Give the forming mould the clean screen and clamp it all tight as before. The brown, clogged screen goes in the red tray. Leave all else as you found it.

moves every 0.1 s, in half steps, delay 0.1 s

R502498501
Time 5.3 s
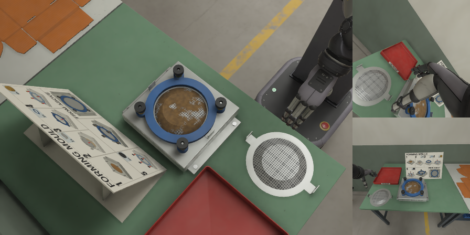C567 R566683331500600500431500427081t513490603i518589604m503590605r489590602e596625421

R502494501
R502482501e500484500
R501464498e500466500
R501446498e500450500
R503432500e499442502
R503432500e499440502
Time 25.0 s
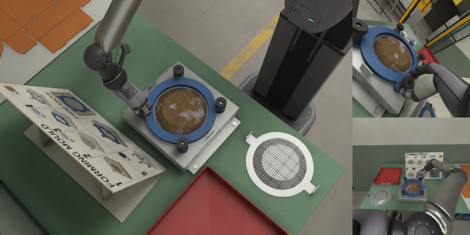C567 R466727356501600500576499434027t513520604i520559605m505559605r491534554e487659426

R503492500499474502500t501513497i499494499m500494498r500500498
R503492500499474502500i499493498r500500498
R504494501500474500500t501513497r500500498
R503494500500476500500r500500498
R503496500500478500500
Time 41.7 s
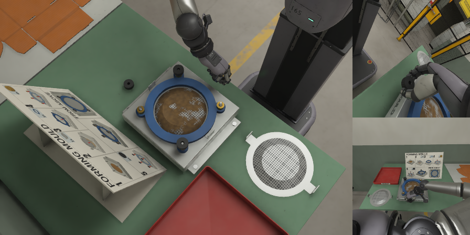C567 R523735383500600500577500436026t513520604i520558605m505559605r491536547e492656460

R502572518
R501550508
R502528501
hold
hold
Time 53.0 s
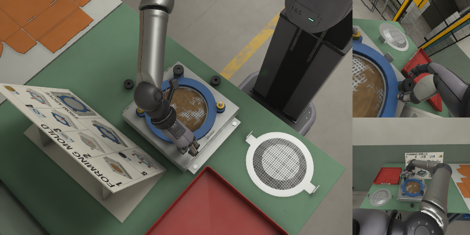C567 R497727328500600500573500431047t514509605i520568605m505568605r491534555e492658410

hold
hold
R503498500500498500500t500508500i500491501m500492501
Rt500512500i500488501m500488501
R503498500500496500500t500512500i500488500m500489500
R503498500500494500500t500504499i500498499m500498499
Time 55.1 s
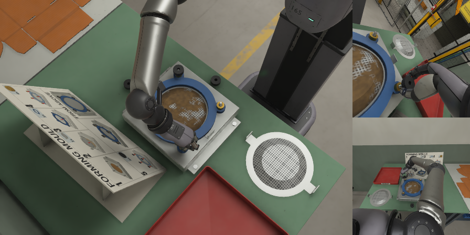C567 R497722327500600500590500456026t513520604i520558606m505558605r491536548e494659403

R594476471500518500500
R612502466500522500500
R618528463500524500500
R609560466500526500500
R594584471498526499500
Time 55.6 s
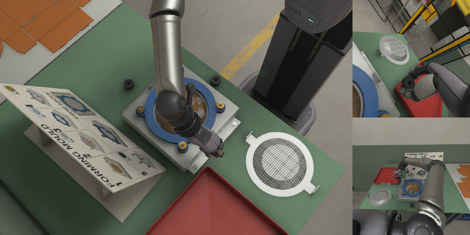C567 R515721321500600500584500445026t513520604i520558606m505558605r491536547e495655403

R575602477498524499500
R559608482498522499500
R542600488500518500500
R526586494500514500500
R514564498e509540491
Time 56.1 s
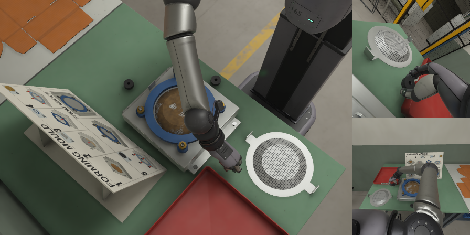C567 R527740317500600500574500433025t513520604i520558606m505558605r491536547e499660396

R507544500
R504526501
hold
hold
hold
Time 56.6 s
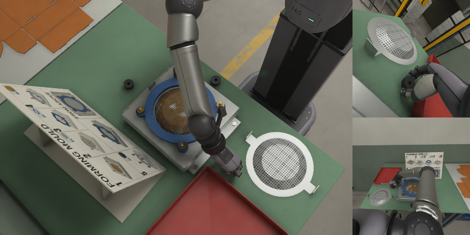C567 R528747317500600500573500431025t513520604i520558606m505558605r491536547e500666394

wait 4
R502498501
hold
hold
R502498501500498500500t501507499i500497499m500497499
R502498501500496500500t500501500i500499500m500499500
Rt500498500i500502500m500502500
R502496501500496500500t500497500i500503500m500503500
R502488501t500497500i500504500m500504500
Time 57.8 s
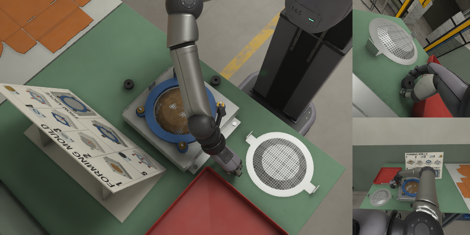C567 R528747317500600500574500432029t513518604i520559606m505560605r491536547e500667394

R502474501t500493500i500509500m500508500r500499502
R499450504t500493500r500499504
R495430514r500499504
R484408533r500499505
R475396553r500499504
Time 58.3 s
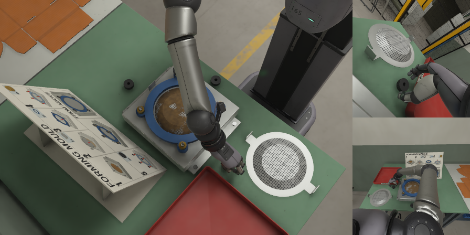C567 R528740318500600500574500433045t513511604i520568606m506568605r491535551e499663396

R466392574
R460396589r500500502
R455410603e465446617
R449428615500502500500e468464629
R443454624
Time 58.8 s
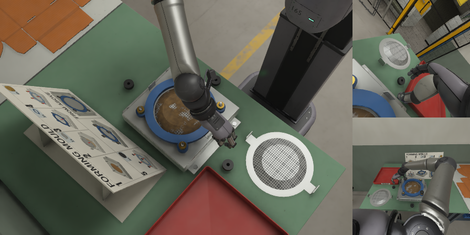C567 R520721333500600500574500433046t513510604i520568606m505568605r491534555e492648411

R438474630
R439488633
R438496635
R438498635503502500500
R438500635
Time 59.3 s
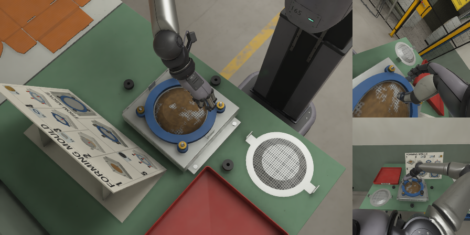C567 R508716358500600499573499432046t513510604i520568606m505568605r491534555e488647438

R438502630
R443506624
R452516603
R464528580
R477542550502500501500
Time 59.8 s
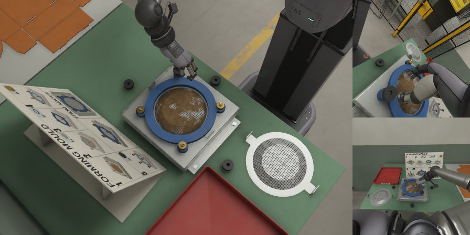C567 R497717381500600499573499431046t513510604i520568606m505568605r491534555e493653463

R487550525
R496550509
R499544502
R500530500
hold
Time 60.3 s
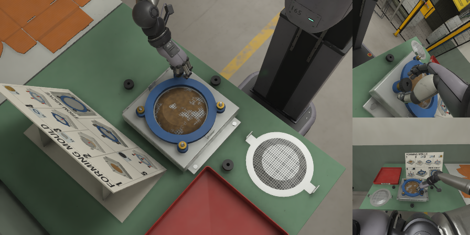C567 R495726386500600500573500431046t513510604i520568606m505568605r491534555e494656466

hold
R503502500
R503500500
hold
hold
hold
R501498498
hold
R502498497
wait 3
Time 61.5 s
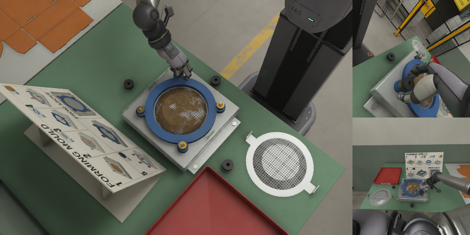C567 R494727386500600500573500431046t513510604i520568606m505568605r491534555e494656465

hold
R506500477
R512500455e483492459
R519500445
R525498447
R535498461
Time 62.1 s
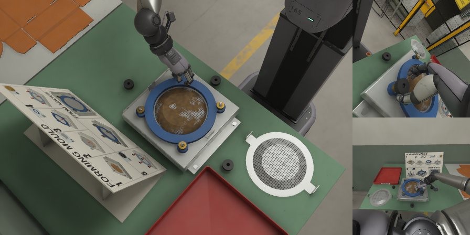C567 R496728380500600500573500431051t513505604i520568606m505568605r491534555e492655461

R545498478t501508500
R547498499t503510500
R543498518t506510501
R531498536t509508501
R514500546t511502501
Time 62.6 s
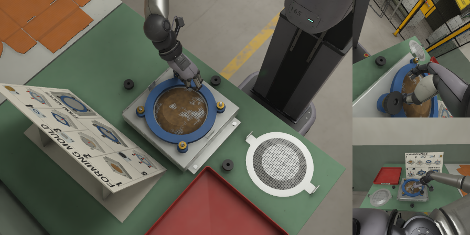C567 R502727377500600500573500432041t506515604i520568606m505568605r491534555e491654458

R492502546t510497501
R474502538t508492501
R460502518t503489501
R456500501t499488501
R463500479t496489500
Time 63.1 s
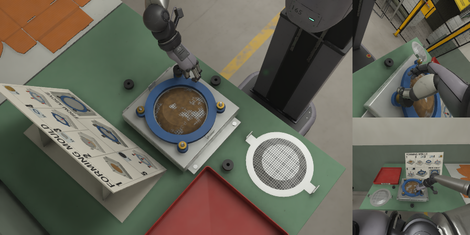C567 R500727384500600500573500431041t521515605i520568606m505568605r491534555e494656465

R475498466t494492500
R493498458t492495500
R509498455t491501500
R527498465t490506500
R540498477t492511500
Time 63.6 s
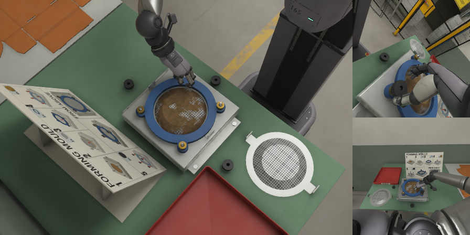C567 R497727379500600500573500431058t514498604i520568606m505568605r491534555e492654459

R547498496t497513500
R545498517t503513500
R530498533t507512500
R514500546t511507501
R492502546t512501501
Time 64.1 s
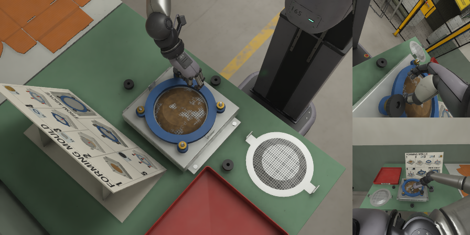C567 R503727378500600500573500432038t504518602i520568606m505568605r491534555e492653459

R475502539t511494502
R461504521t508488502
R454504502t503484502
R459502481t497484501
R472500466t494486501
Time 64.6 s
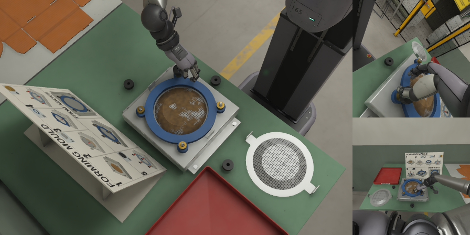C567 R499727384500600500573500431041t523515604i520568606m505568605r491534555e494655464

R491498457t490491500
R509498455t489498500
R527498465t490504500
R540498477t492509500e496498488
R547498496t497511500e503504510
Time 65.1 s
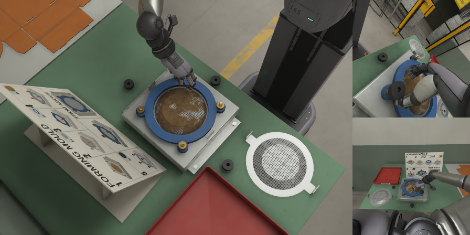C567 R498727377500600500573500431057t509499604i520568606m505568605r491534555e491653458

R545498517t502511500
R530498533t508511501
R515500545t512507501
R494502547t514501502
R476504542t514494502
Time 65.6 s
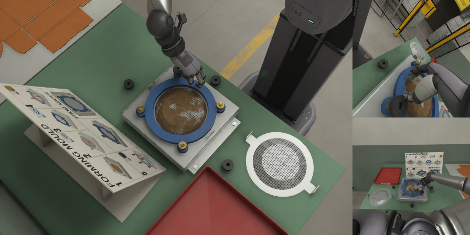C567 R504726380499600500573500432034t506522602i520568606m505568605r491534555e492654461

R461504524t510487502
R453504504t504484502
R459502481t498484501
R472500466t496488500
R493500458t495492500
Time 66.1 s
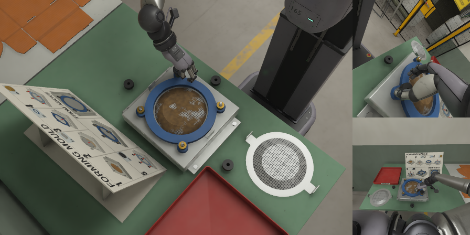C567 R497727383500600500573500431048t523508605i520568606m505568605r491534555e493655464

R511498456t493498500
R527498465t492504500
R540498477t491510500
R548498494t492514500
R549498514t500514500
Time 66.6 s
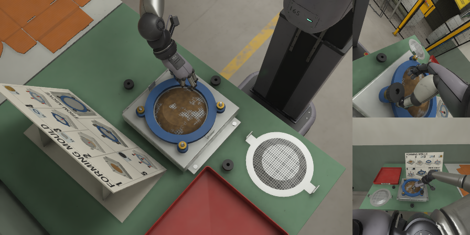C567 R499727376500600500573500432055t507501604i520568606m505568605r491534555e491653457

R532500535t505511500
R511500547t508505501
R488502545t508500501
R472502537t506493501
R460502518t502491501
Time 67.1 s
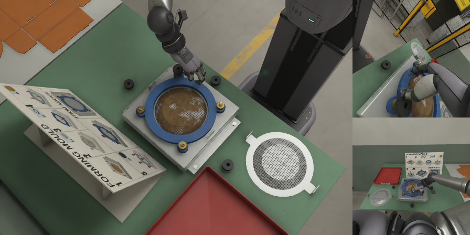C567 R503726382500600500573500432036t515520604i520568606m505568605r491534555e493654463

R457500499t498490501
R463500479t496492501
R476498464t494496500
R495498458t494501500
R513498458t495504500
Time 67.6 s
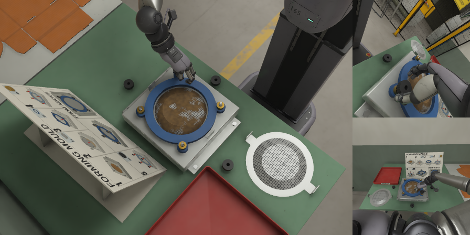C567 R496727382500600500573500431053t514503605i520568606m505568605r491534555e493654462

R530498467t498506500
R540498481t501507500
R543498501t504508500
R541500519t506506500
R529500535t507503500
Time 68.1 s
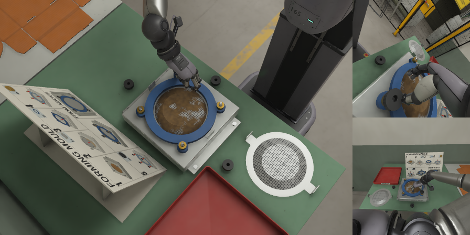C567 R501726376500600500573500432044t507512604i520568606m505568605r491534555e491652456

R512502545t507498501
R490502552t506495501
R471502548t503492501
R451500532t500492500
R443498511t499494500
